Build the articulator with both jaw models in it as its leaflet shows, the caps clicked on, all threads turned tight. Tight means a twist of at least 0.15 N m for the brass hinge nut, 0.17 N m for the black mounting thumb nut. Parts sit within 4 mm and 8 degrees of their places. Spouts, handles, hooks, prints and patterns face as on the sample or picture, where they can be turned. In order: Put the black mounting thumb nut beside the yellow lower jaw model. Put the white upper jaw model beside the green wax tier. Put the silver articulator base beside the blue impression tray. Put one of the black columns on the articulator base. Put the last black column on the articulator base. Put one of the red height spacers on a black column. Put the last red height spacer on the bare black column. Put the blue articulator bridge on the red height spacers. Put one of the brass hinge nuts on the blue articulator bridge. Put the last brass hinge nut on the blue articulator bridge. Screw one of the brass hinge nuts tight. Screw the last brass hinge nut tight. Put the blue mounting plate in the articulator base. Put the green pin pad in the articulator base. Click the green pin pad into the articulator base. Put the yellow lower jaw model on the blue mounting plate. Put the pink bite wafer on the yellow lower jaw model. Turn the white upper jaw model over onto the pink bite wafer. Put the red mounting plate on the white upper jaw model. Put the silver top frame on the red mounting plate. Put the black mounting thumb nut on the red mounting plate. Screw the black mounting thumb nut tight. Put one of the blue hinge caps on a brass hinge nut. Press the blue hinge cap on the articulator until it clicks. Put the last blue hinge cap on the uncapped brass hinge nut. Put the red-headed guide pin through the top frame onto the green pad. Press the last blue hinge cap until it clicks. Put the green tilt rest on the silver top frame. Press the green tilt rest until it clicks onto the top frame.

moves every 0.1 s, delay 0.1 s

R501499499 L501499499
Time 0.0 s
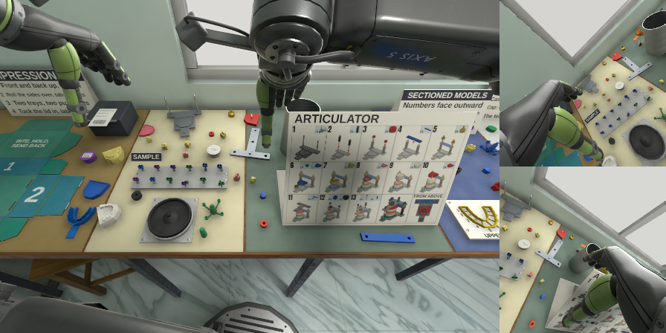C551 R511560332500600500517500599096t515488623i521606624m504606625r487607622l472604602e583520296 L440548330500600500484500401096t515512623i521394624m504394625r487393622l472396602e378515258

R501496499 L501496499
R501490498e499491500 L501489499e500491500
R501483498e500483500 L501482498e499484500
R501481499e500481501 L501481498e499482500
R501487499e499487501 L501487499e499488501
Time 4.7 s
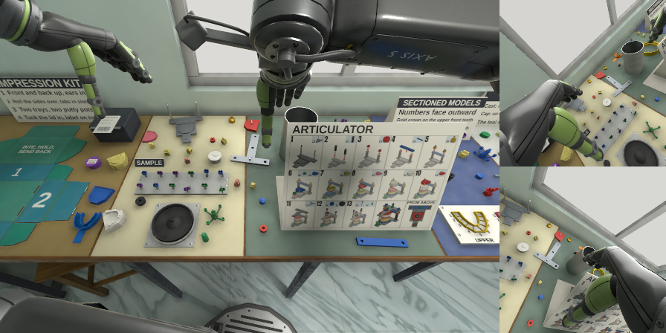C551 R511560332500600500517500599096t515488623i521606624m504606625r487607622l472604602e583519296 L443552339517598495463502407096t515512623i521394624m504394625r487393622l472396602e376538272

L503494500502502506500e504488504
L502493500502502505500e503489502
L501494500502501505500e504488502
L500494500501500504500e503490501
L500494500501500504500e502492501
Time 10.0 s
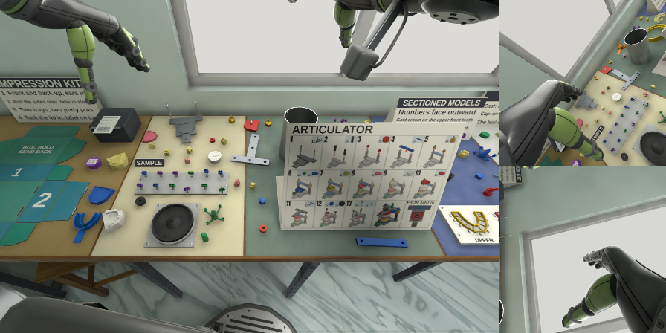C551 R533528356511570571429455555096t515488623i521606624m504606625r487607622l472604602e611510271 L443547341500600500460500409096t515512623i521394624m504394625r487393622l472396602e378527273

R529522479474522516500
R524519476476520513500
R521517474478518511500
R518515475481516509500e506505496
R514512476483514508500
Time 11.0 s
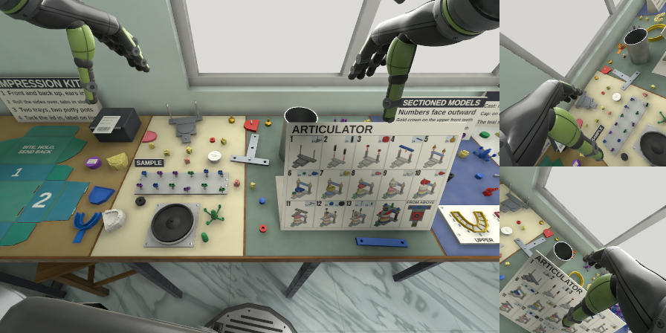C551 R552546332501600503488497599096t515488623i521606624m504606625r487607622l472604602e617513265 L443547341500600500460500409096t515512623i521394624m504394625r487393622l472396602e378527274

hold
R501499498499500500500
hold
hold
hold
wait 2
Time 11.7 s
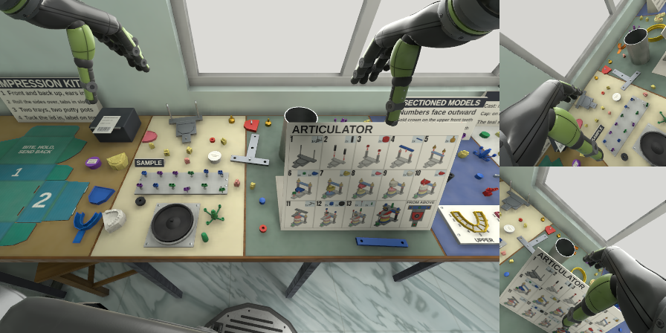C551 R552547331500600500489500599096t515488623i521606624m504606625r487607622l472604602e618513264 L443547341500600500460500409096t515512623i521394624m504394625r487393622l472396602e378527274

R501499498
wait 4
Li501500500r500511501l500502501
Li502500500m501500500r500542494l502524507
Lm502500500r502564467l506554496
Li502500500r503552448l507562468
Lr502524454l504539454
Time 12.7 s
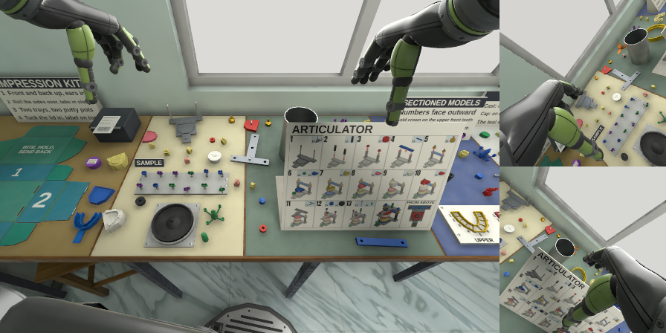C551 R552546331500600500489500599096t515488623i521606624m504606625r487607622l472604602e618513264 L443547341500600500460500409096t515512623i523395624m505394625r488449604l476436606e378527274

Lr501504475l502512462
hold
Lr500500498
L500502498500502500500r500500498l500500498
L498508497500504500500t500499500i500501500m500501500
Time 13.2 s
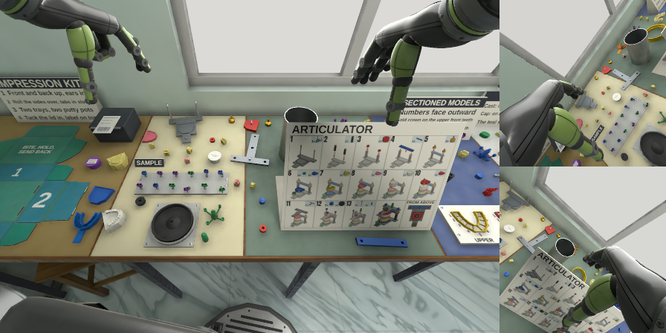C551 R552546331500600500489500599096t515488623i521606624m504606625r487607622l472604602e618513264 L443547341500600500459500409096t515512623i524395624m506394625r490460567l479461561e378527274

L495519496500508500500t500488501i500515501m500512500
L491529495501513500500
L489536494501516500500t500486501i500513500m500512500
L488540493500518500500t500489500i500511500m500512500
L489541493500518500500t500487500i500512500m500512500
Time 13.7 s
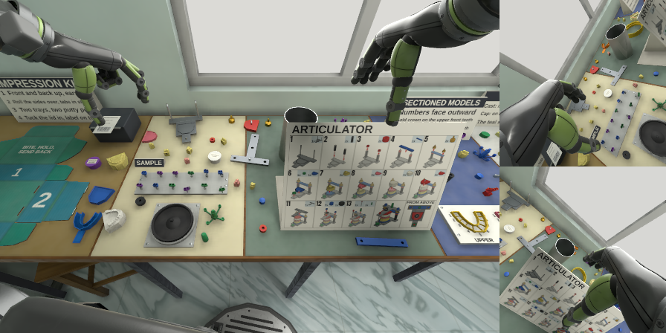C551 R552546331500600500489500599096t515488623i521606624m504606625r487607622l472604602e618513264 L438562339500600500440500420074t515498624i524411625m506407625r490460566l478461560e374536269

L489540493500518500500t500487500i500512500m500512500
L489540493500518500500t500488500i500511500m500512500
L488540494501518500500t500490500i500505500m500510500
L488540494501518500500t500498500i500504500m500505500
L488541493500518500500t500498500m500503500
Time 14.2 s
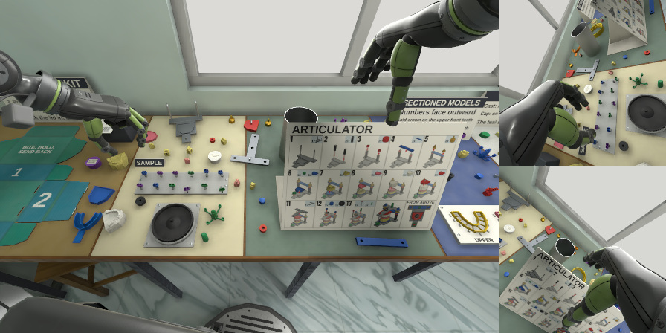C551 R552546331500600500489500599096t515488623i521606624m504606625r487607622l472604602e618513264 L431585336500600500417500444040t515481624i524426625m506425625r490460566l478461560e372547261

L488540493500518500500t500498500i500503500
L488540494501518500500t501489498i499506499m500506498r500499498l501500498
L489540494501518500500t500496499i500502499m500503499r500499500l501500499
L489540494501518500500t500501500i500498500m500499500
L490537494500515500500r500500501l500500501
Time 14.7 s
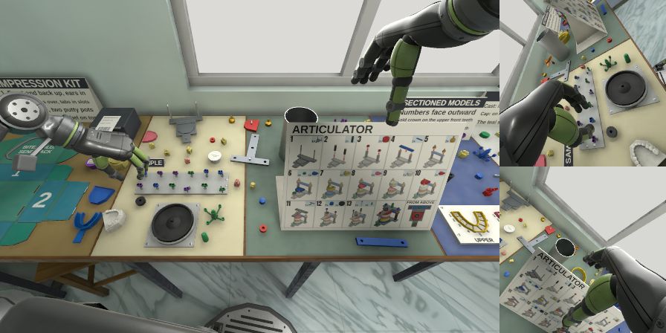C551 R552546331500600500489500599096t515488623i521606624m504606625r487607622l472604602e618513264 L424608332500600501403500475029t516475623i523431625m506430624r490460565l479461559e371549261

L493532496500511500500
L497524497501507500500
L499514498
L501506499
L501501499
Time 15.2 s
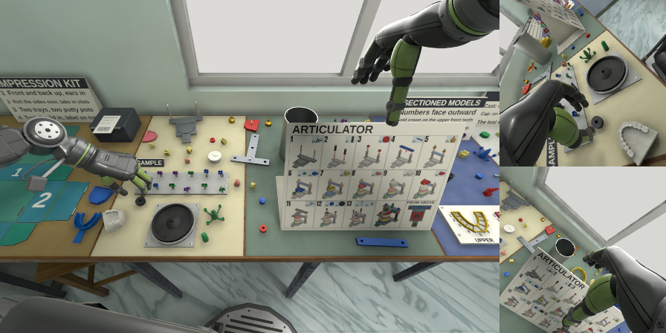C551 R552547331500600500489500599096t515488623i521606624m504606625r487607622l472604602e618513264 L421622331500600501401500490036t515479624i524428625m506427625r490460566l479461560e373548266

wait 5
L501498499
hold
hold
hold
L500503499
L500508499
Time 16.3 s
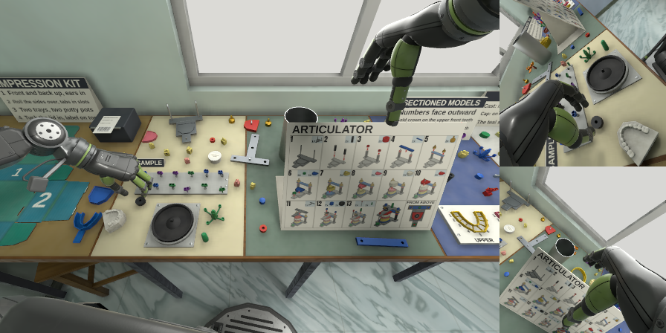C551 R552546331500600500489500599096t515488623i521606624m504606625r487607622l472604602e618513264 L421623331500600501401500490036t515479624i524428625m506427625r490460566l479461560e373548266

L499514499499500501500
L499518499
L500517499
L500513499
L500508499
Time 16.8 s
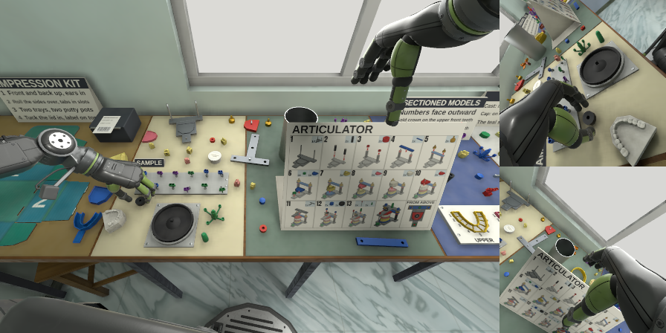C551 R552547331500600500489500599096t515488623i521606624m504606625r487607622l472604602e618513264 L421632331499600500401499490036t515479624i524428625m506427625r490460566l479461560e374548270

L501503498
L501500499
hold
hold
Lt500495500i500504500m500504500
hold
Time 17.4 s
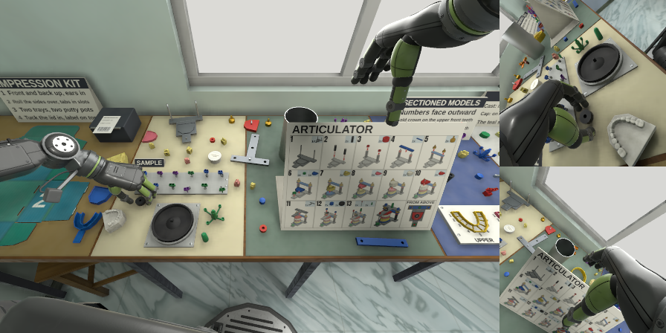C551 R552546331500600500489500599096t515488623i521606624m504606625r487607622l472604602e618513264 L421633331499600500401499490036t515479624i524428625m506427625r490460566l479461560e374549271

Lt500495500i500505500m500504500
Lt500496500i500505500m500504500
Lt500496500i500505500m500504500
Li500505500m500504500
Lt500496500i500505500m500504500
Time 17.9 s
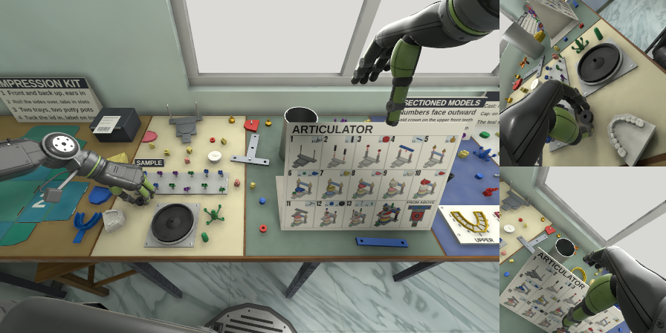C551 R552546331500600500489500599096t515488623i521606624m504606625r487607622l472604602e618513264 L421633331499600500401499490022t515472624i524435625m506434625r490460566l479461560e374549271

Lt500501500i500499500m501504500
Li500499500m501505500
Lt500496499i499503499m500501499
Lt501490498i499506499m500501499r500500498l500500498
Lr500500497l501500497
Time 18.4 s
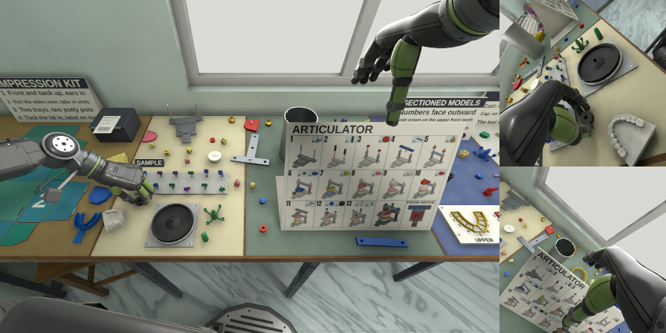C551 R552546331500600500489500599096t515488623i521606624m504606625r487607622l472604602e618513264 L421633331499600500401499490021t515473624i524437625m506437625r490460566l479461560e374549271

Lm500502499
Lm499503499r500500497l501499497
Lr500500497
Lt501491498l500500498
Lm500503499r500500497l500500498
L501498499i499505499l500500498
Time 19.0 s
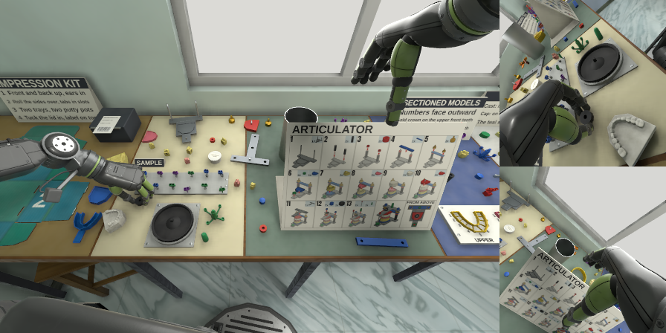C551 R552546331500600500489500599096t515488623i521606624m504606625r487607622l472604602e618513264 L421633331499600500401499490019t515471624i524437626m506436625r490460561l479460555e374549271

L501494499i499506498r500499497l500499498
L500487499t501491497l500499498
L500479499t501490497r500499498l500499498
L500473499500498500500m500504498
L498475501500494500500r499499499l500499499
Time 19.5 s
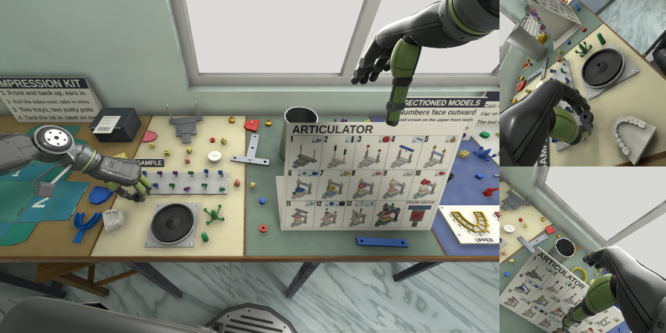C551 R552546331500600500489500599096t515488623i521606624m504606625r487607622l472604602e618513264 L420627331499600500401499490019t515471624i524437625m506436625r490459557l478459552e373548268

L496482504500490500500
L494490507500486500500r499499499
R501499499 L492496510500483501500
L492498510500482500500t501489497i499507498m500504499r500499499
L492498510500481500500
